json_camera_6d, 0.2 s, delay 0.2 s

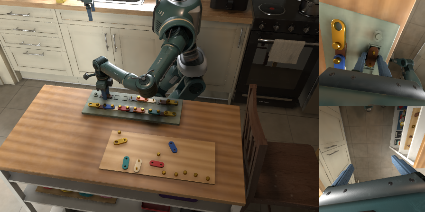R -406 -556 1658, 0 71 71, 5 70 -71, 110. L -289 -60 1495, 0 71 71, 15 -70 70, 34. Base. Camera 1043, 0 -71 -71
{"right": {"position": [-0.406, -0.556, 1.658], "rotation": [0.999, -0.033, 0.033, 0.047, 0.704, -0.708], "gripper": 0.110}, "left": {"position": [-0.289, -0.060, 1.495], "rotation": [-0.988, -0.110, 0.104, 0.151, -0.697, 0.700], "gripper": 0.034}, "base": [0.000, 0.000, 0.000]}

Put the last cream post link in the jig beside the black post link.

{"right": {"position": [-0.406, -0.556, 1.658], "rotation": [0.999, -0.033, 0.033, 0.047, 0.704, -0.708], "gripper": 0.110}, "left": {"position": [-0.279, -0.072, 1.452], "rotation": [-0.998, -0.045, 0.039, 0.060, -0.704, 0.707], "gripper": 0.034}, "base": [0.000, 0.000, 0.000]}
